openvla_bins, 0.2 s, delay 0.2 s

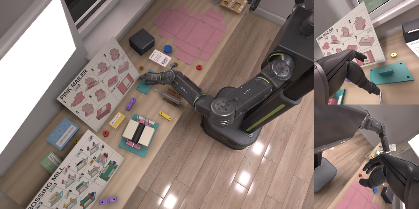R 470 -482 1085, -2 38 92, -42 84 -35, 22, tips 13 22 105, 20 57 106, 5 57 105, -8 34 56, -18 33 50. L -35 -135 1211, -12 15 98, 97 22 9, 81, tips 12 10 103, 20 -89 104, 6 -89 106, -8 -34 55, -18 -33 50. Base. Camera 1178, 2 -38 -92

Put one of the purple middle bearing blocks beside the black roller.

128 128 128 128 128 128 70 128 128 128 128 128 128 128 128 128 128 128 128 128 128 128 115 142 126 140 115 93 255 128 128 128 128 128 128 128 128 128 128 128 128 128 128 128 128 128 128
